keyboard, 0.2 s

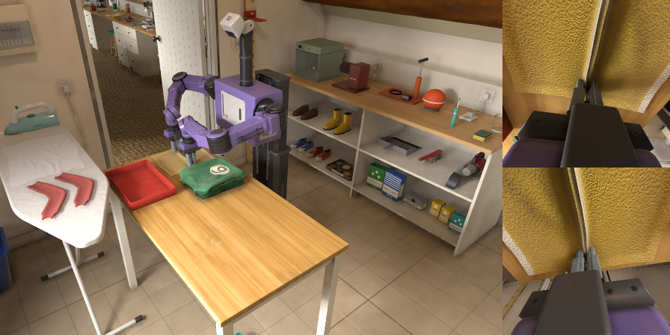R -403 947 1810, 0 100 0, -80 0 -60, 9. L -302 947 1668, 0 100 0, 80 0 60, 11. Base. Camera 1763, 0 50 86, 100 0 0

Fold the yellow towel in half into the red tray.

R> x1 L> d1 r1 x4
